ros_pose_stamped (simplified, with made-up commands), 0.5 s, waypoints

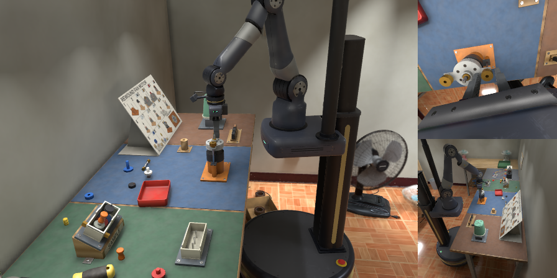R 379 164 151, 0 0 -100, -4 -100 0, 34. Base. Camera 409 1403 668, 0 -92 -40, -100 2 -5
pose: {position: {x: 0.3788, y: 0.1645, z: 0.1506}, orientation: {x: 1.000, y: -0.018, z: 0.000, w: 0.001}}
gripper: {position: 0.0344}
base: {forward: 0.0000, left: 0.0000, turn_left: 0.000}

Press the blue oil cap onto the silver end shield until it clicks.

pose: {position: {x: 0.3789, y: 0.1641, z: 0.1954}, orientation: {x: 1.000, y: -0.017, z: 0.001, w: 0.001}}
base: {forward: -0.0001, left: 0.0000, turn_left: 0.000}
